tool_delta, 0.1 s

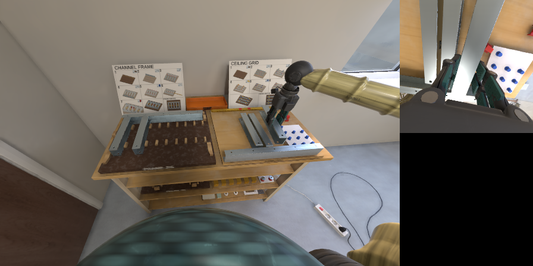R 370 435 508, 0 100 -1, 100 0 0, 34. Base. Head 0 46. Camera 553, 0 72 70, 100 0 0

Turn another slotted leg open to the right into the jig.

R499454491500500527490 B500500500
